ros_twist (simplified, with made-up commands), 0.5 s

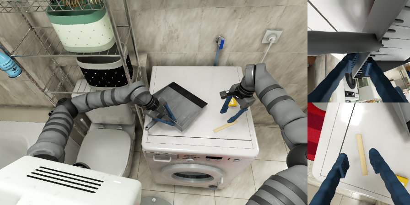R 617 -201 135, -16 14 -98, 65 76 0, 40. L 508 32 87, 13 -55 -82, 95 -17 26, 2. Camera 88 -157 923, 48 32 -82, 44 -89 -9

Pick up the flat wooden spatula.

right_twist: {linear: {x: 0.000, y: 0.000, z: -0.002}, angular: {x: 0.00, y: 0.00, z: 0.00}}
right_gripper: {position: 0.040}
left_twist: {linear: {x: -0.162, y: 0.217, z: -0.007}, angular: {x: 0.01, y: 0.00, z: -0.78}}
left_gripper: {position: 0.000}
